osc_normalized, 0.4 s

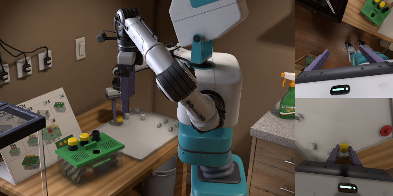R 449 -559 50, 0 0 -100, 89 45 0, 40. L 301 220 500, 0 0 -100, 0 -100 0, 128. Base. Camera 135 1491 1063, 8 -91 -40, -100 -9 2

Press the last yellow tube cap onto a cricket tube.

[0.049, 0.408, 0.386, 0.005, 0.002, -0.159, 0.53, 0.000, 0.000, 0.000, 0.000, 0.000, 0.000, -1.00, 0.000, 0.000, 0.000]
